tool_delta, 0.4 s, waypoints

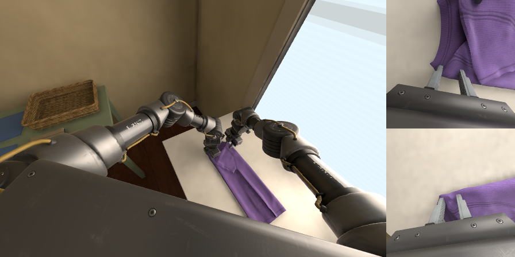R 241 769 419, -6 100 -2, 45 1 -89, 28. L 113 769 349, 7 100 3, 45 0 -89, 38. Base. Head 14 54. Camera 786, 0 81 58, 100 0 0

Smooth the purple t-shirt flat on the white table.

R501502502500500500499 L500503502500500500494 B500500500
